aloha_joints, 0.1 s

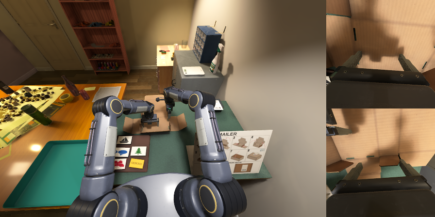R joints -5 70 5 53 -28 61 -67, 646 -115 71, 4 0 -100, 100 -2 4, 110. L joints -11 71 5 70 -34 49 36, 560 42 15, -1 0 -100, -3 -100 0, 109. Torso joints 519. Base. Head -6 48. Camera 51 -8 781, 67 -7 -74, -10 -99 0
[-0.186, 1.235, 0.095, 1.230, -0.587, 0.856, 0.626, 0.99, -0.091, 1.224, 0.079, 0.917, -0.495, 1.060, -1.177, 1.00, 0.519, 0.000, 0.000, 0.000, -0.104, 0.837]

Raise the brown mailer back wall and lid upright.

[-0.194, 1.254, 0.082, 1.218, -0.596, 0.853, 0.637, 1.00, -0.095, 1.206, 0.090, 0.920, -0.473, 1.146, -1.185, 1.00, 0.518, 0.000, 0.000, 0.000, -0.101, 0.837]
